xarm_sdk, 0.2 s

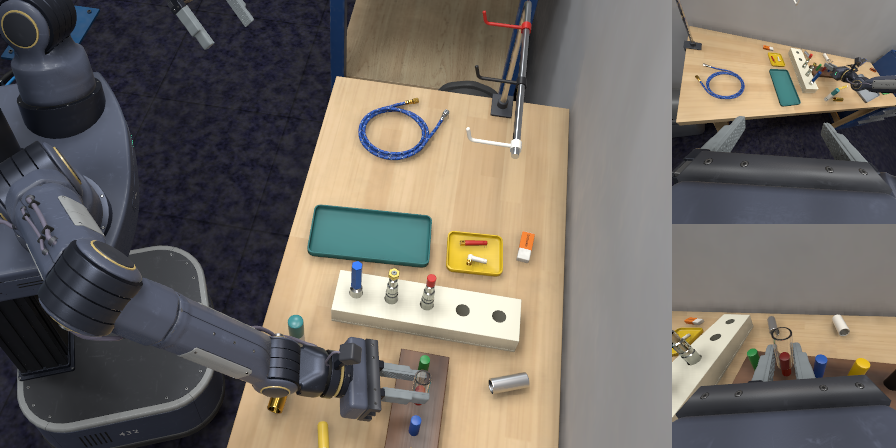R 574 -565 72, 92 -20 -34, -21 -98 0, 24. L 391 53 287, 45 -65 -61, -64 -71 28, 110. Camera 352 -993 1135, 13 57 -81, 98 -22 0
right.set_servo_cartesian([573.5, -565.0, 72.0, 179.5, -70.0, -11.5])
right.set_gripper_position(187)
left.set_servo_cartesian([391.0, 53.0, 286.6, 155.3, -47.4, -23.4])
left.set_gripper_position(850)

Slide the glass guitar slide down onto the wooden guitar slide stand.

right.set_servo_cartesian([573.7, -564.6, 66.6, 179.6, -70.0, -11.6])
right.set_gripper_position(115)
left.set_servo_cartesian([391.4, 53.0, 286.5, 155.2, -47.5, -23.3])
